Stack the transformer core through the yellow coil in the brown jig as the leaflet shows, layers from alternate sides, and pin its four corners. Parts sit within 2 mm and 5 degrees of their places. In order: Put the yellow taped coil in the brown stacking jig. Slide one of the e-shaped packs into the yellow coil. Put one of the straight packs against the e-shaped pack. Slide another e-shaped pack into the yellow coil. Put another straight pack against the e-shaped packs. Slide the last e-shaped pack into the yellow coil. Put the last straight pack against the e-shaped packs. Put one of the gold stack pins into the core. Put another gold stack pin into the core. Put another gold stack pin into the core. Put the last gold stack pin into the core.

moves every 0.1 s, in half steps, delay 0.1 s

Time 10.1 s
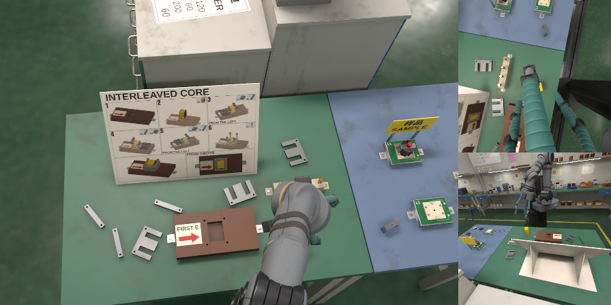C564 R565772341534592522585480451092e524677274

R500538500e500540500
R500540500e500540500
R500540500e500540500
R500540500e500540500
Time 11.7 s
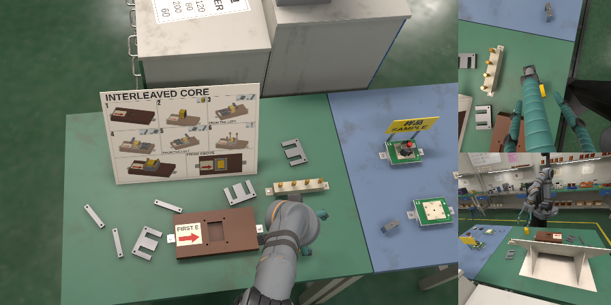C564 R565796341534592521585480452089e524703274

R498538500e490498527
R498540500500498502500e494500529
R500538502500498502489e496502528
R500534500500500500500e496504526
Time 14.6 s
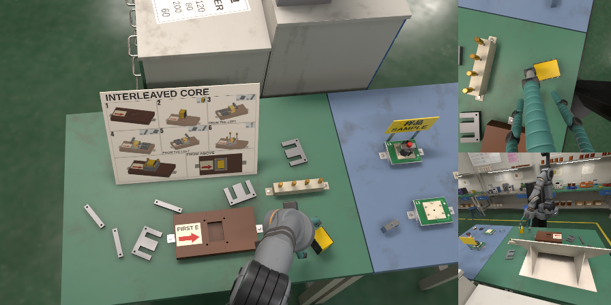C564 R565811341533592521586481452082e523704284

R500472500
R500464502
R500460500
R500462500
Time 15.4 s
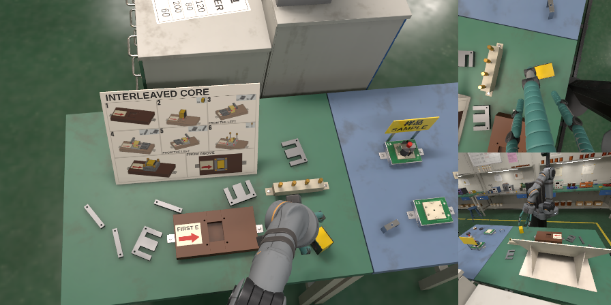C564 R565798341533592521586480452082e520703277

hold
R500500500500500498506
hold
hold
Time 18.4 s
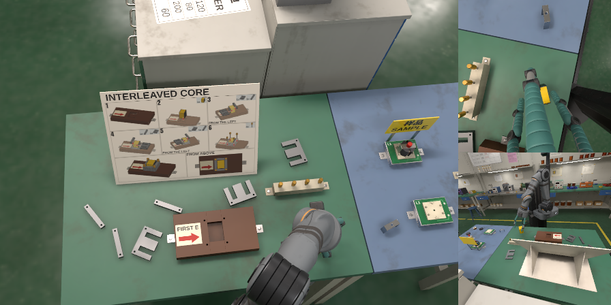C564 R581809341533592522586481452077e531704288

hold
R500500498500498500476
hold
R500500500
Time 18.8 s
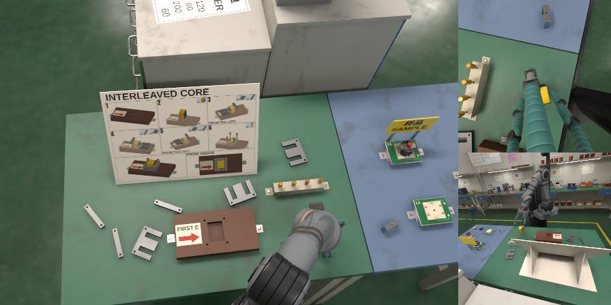C564 R581810341533592522586481453074e531704288

hold
hold
hold
hold
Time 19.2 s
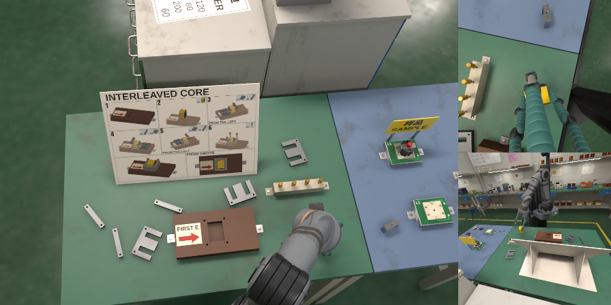C564 R581810341533592522586481453065e531704288

hold
R496494500500502500500
R488488501
R470480502500506500500
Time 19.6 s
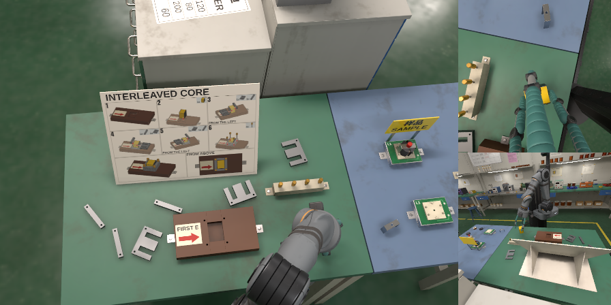C564 R581809341533592522586481452065e530704287

R448474504500510500500
R426474505500512500500
R410478505500514500500
R404482505500516500500
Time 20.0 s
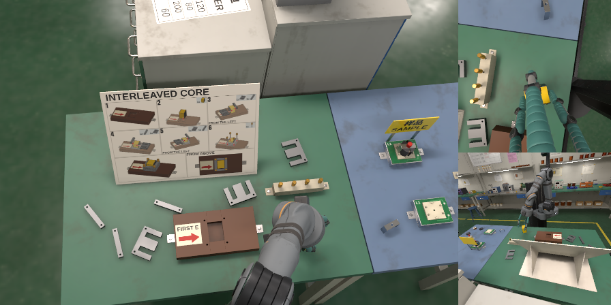C564 R568804342534592519582481446065e524704284

R400486505500518500500
R400488505500518500500
R400488505502518500500
R400490505502516502500
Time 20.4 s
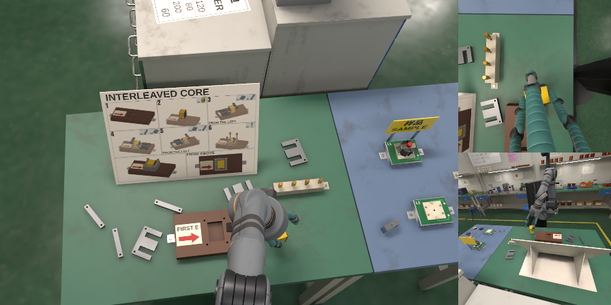C564 R547801343538592514573479435065e515704282

R400490505500516502500
R404490507500516502500
R406492507500516502500
R412496504500516500500
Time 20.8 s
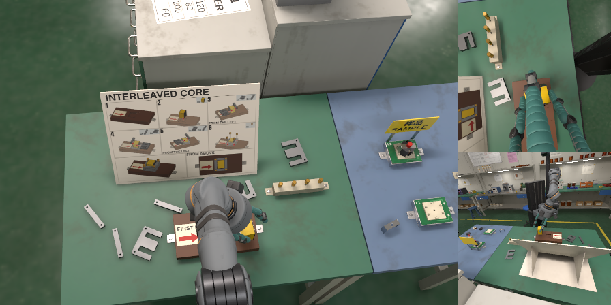C564 R526799345539592509565480426065e507706285

R422500504500514500500
R442506504500510502500
R462508503502506502500
R480508501
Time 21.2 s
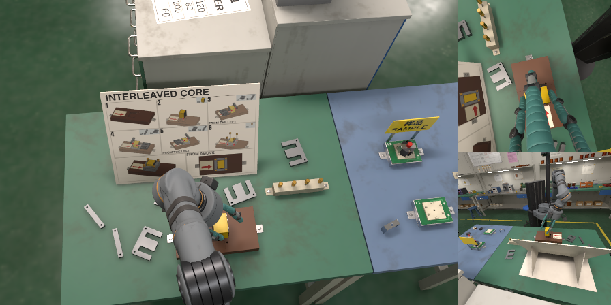C564 R511800346540591505557479421065e500709290

R492506501
hold
hold
hold
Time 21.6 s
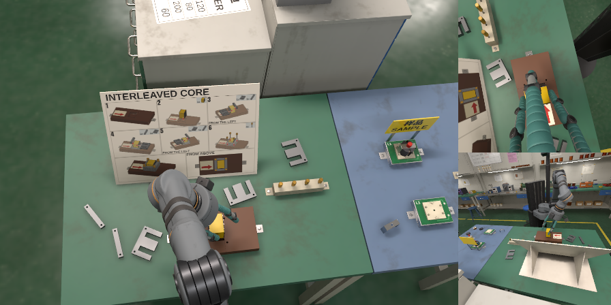C564 R509801346540591506557480420065e498709291

hold
hold
R500500500496500502500
R502502500494500504500
R504506500493500509500
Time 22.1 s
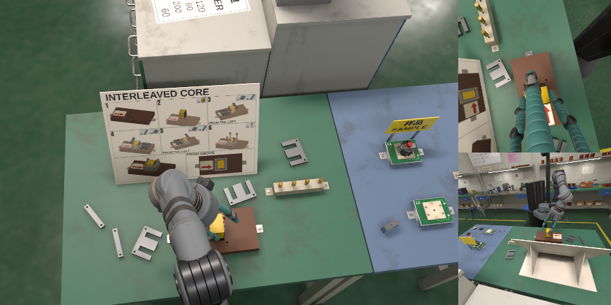C564 R509801346539592505557480421065e498709291

R504506500491498509500
R504504500492498507500
R500504500
R500504500
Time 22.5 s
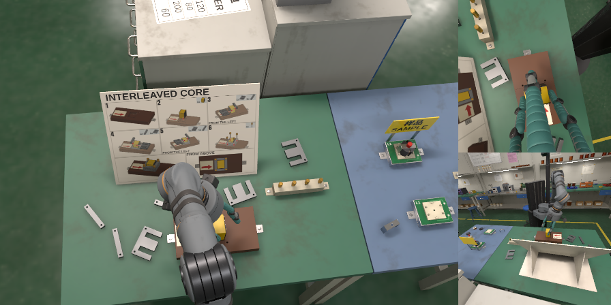C564 R510803346534594500559478422065e501710294

R500502500504500498500
R500502500504500496500
R498500498506500496500
R498500498506500496500
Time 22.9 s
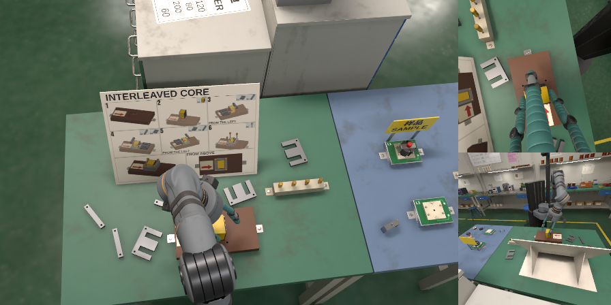C564 R510804346536593501559479422065e500710294

R498500496506500496500
R498502496504500496500
R498504498
R500506500
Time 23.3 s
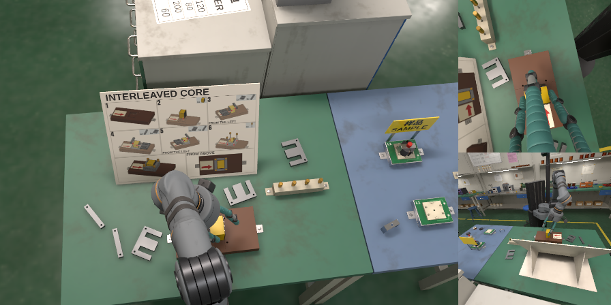C564 R509804345539592505558480421065e498710292

R500508500
R500508498
R500506498
R500504498
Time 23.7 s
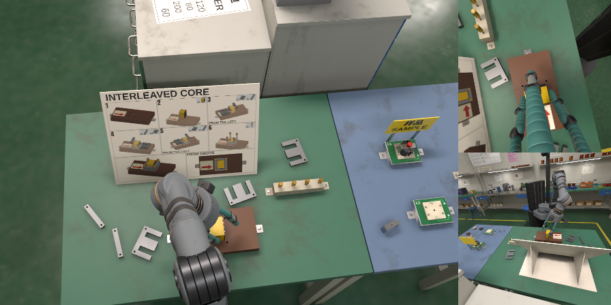C564 R509806345539592505558480421065e498710292

hold
hold
R500498500
hold
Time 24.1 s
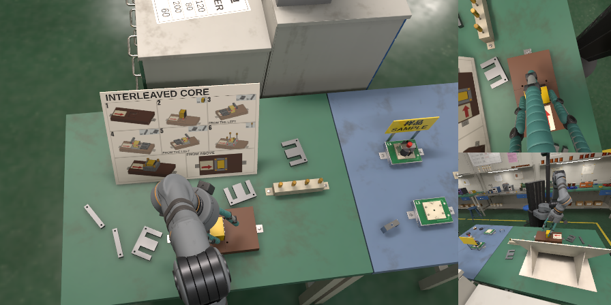C564 R509807345539592505558480421065e498710292

R500498500500500500500
hold
R500500500500500500517
hold
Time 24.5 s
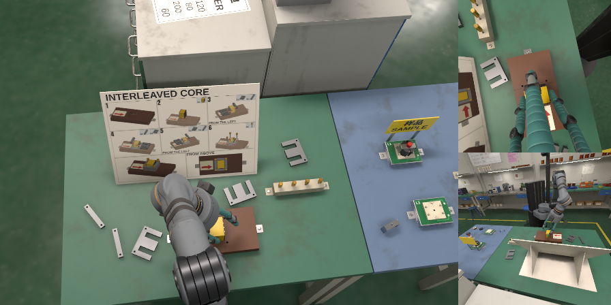C564 R509807345539592505558480421065e498710292

hold
hold
hold
hold
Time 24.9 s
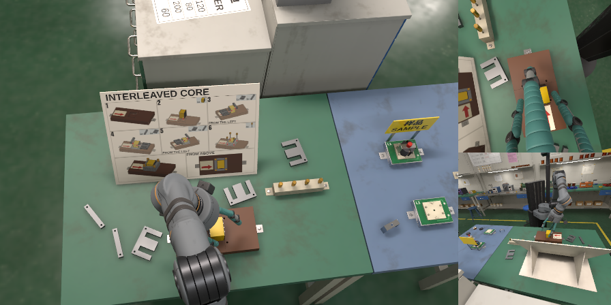C564 R509807345539592505558480421082e498710293

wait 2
R500492500
R500482500
R500466502
R502456504496498502530
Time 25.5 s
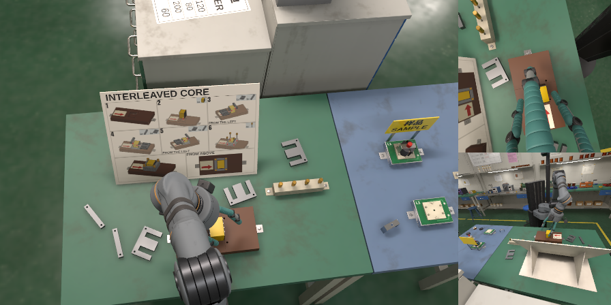C564 R509804345539592505558480421082e498710292

R509460509492492505500
R513474519488486507500
R516492527485480509500
R520508531481476511500
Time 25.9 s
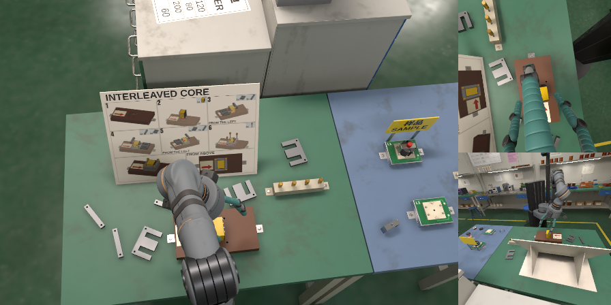C564 R511796348535594502565478427099e501709292

R522516532479476514500
R522518532479476514500
R520516533481474513500
R520516533481474513500
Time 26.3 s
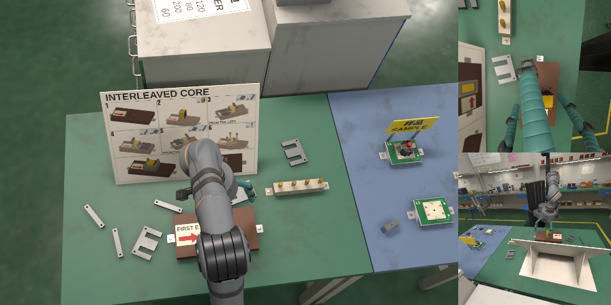C564 R516800355526596493579474444112e507711303

R522516532481476513500
R524518532481476513500
R522516530481474515500
R520516531481474515500
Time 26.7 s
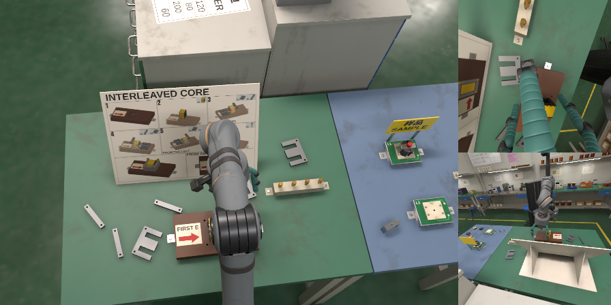C564 R521803362519597483590476464112e513716316

R520518531481476513500
R520520529483478511500
R516522521487484509500
R511522515492490507500
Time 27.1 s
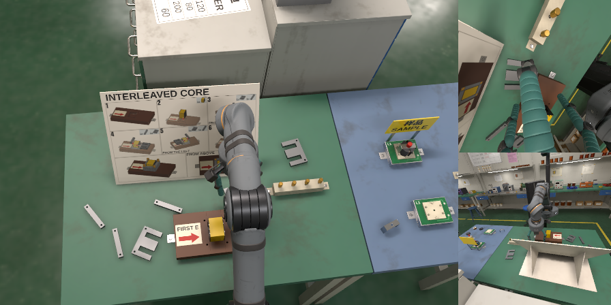C564 R525807368513595472597482484112e520724330

R505518508496494504500
R502512504
hold
R500502500
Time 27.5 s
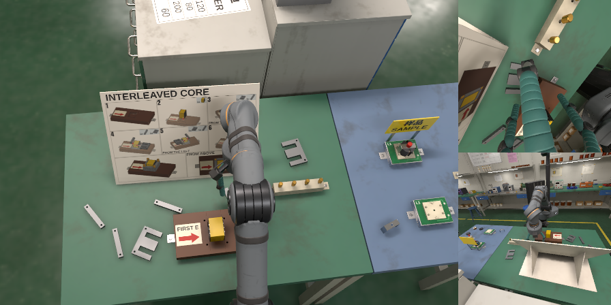C564 R526811370512594469598484488112e522728335

hold
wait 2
R500504500500498500495
R500508502
R500518502500498498500
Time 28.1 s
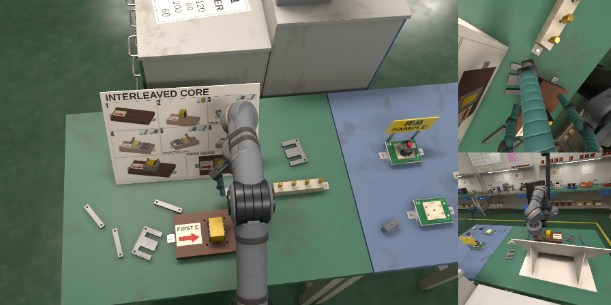C564 R526811370512595470598484488110e522728334

R500524502
R500530500
R500528502
R500522500
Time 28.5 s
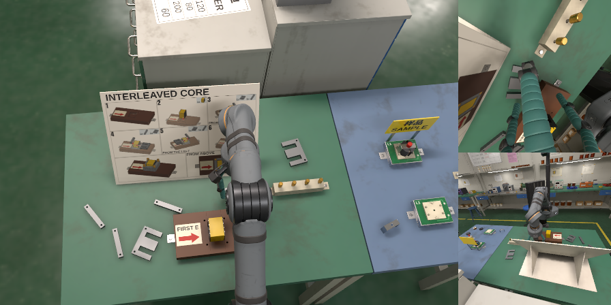C564 R526816370513594470598483489107e521729336

R500512500
R500504500
hold
hold
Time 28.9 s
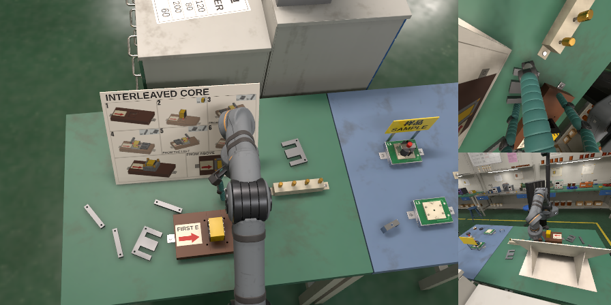C564 R526819370513594470598483489107e521730336

hold
R500500500500500500480
hold
hold
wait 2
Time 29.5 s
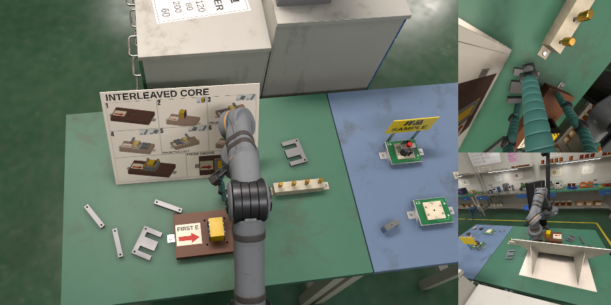C564 R526819370513594470598483489099e521730336

hold
hold
hold
hold
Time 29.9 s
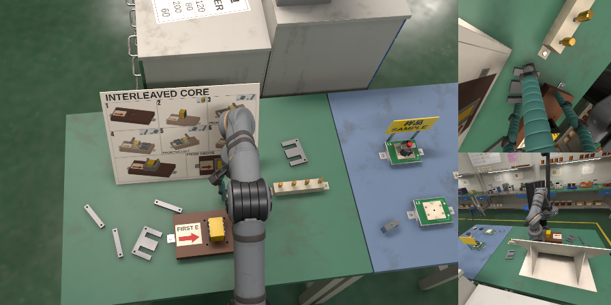C564 R526819370513594470598483489098e521730336

hold
R500490500
R500478500
R500454500
R498434498500502500500
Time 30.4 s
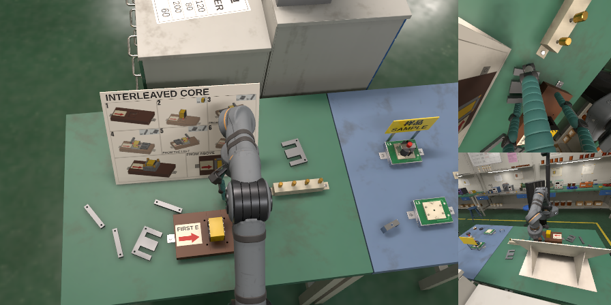C564 R526816370513594470598483489098e521730336

R494428496500508500500
R489438491500516500500
R483458485498524500500
R477476482498530500500
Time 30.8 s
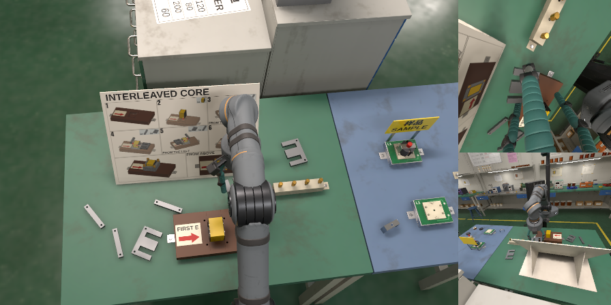C564 R524802369511595469597483481098e522726333

R473488482500534500500
R470492480500536500500
R470494478500536502500
R472494480500536502500
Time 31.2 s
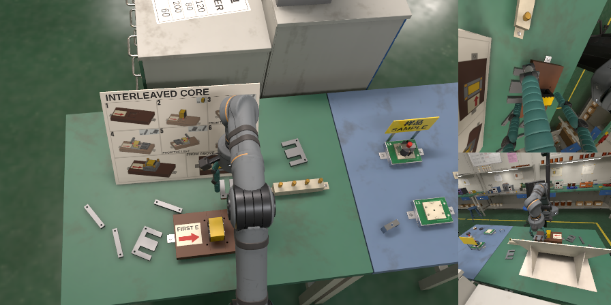C564 R518800365502594467589483457098e522724331

R472492480500536500500
R472492480500536500500
R470492480500536500500
R470492480500536500500
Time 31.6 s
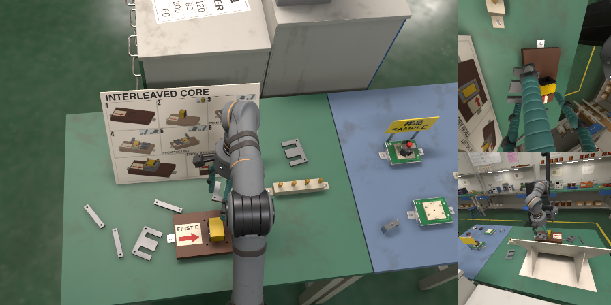C564 R512798360493594468574483434098e521721326

R470492480500536500500
R472494480500536500500
R472492480500536500500
R472492480500536500500
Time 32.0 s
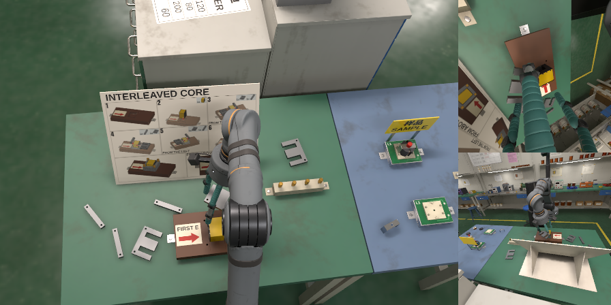C564 R506797356484594471553483417098e519718320

R470492480500536500500
R470492480500536500500
R473492482500534500500
R473492482500536500500
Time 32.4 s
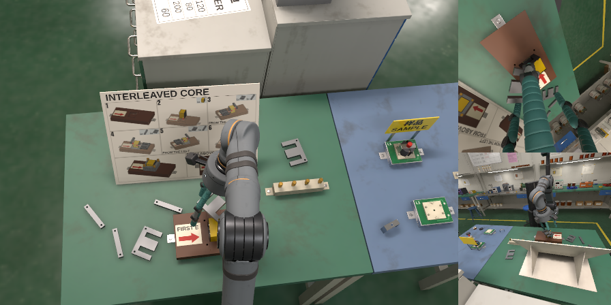C564 R499796352477594476528483406098e516715313

R472492480500536500500
R472494480500536500500
R472492480500536500500
R473492482500536498500
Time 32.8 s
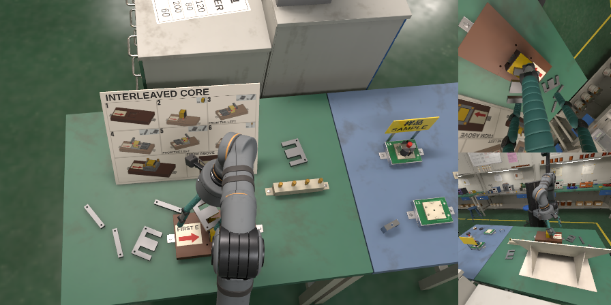C564 R493795348471594483501483402098e514712304

R473492482500536498500
R475496482500534500500
R479506483500530500500
R481520487500526500500
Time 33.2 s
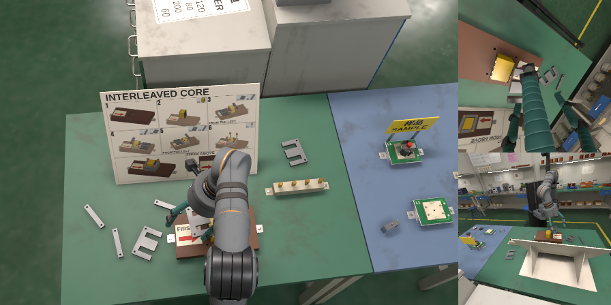C564 R488794344468594491475482405098e511709295

R487540491500516500500
R494556494500508498500
R498558498
R500550500
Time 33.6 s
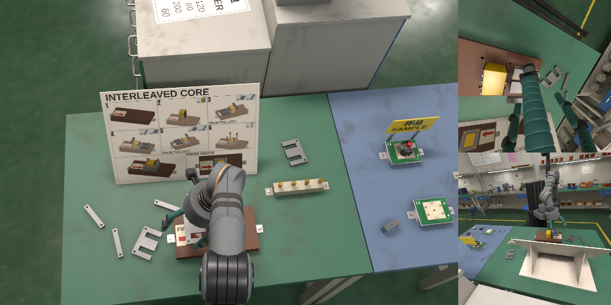C564 R485804342467594494465482408098e509709292

R502532500502500500500
R502516500
hold
R500500500
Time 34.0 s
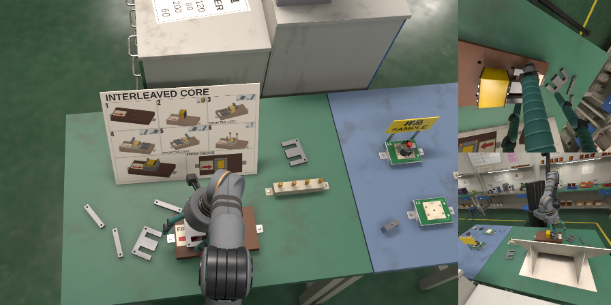C564 R485811342467594495465483408098e508711295

hold
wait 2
R500500500
R500502500
R502504500500502498500
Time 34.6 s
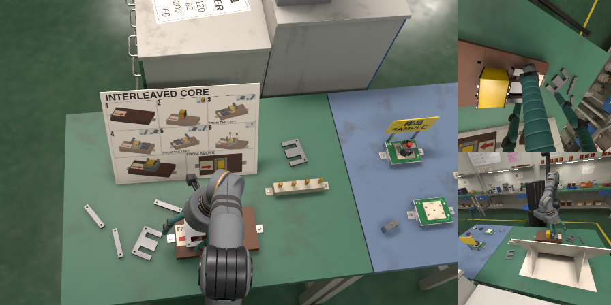C564 R485811343467594495465483408098e508711295

R504504500
R506502500502500500500
R506498500
R508498499
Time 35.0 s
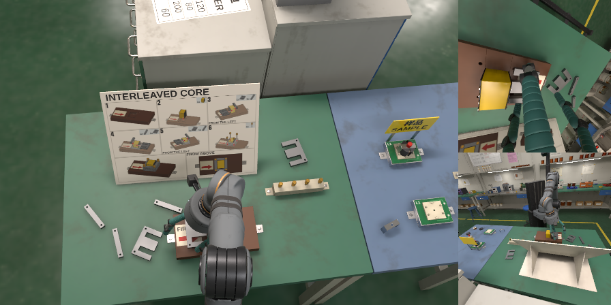C564 R486812343468595496464484408098e508711295

R508498501
R508498501
R508498501
R510498501
